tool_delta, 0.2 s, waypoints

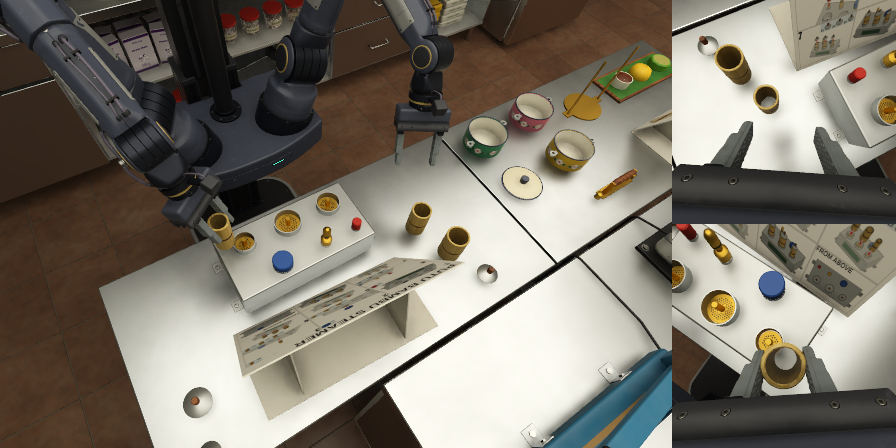R -189 729 412, 39 91 -15, -34 0 -94, 41. L 223 722 601, 1 89 -46, -100 0 -2, 69. Base. Camera 918, 5 86 51, 100 -6 0

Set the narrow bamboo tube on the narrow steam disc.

R523477509501501498490 B500500500
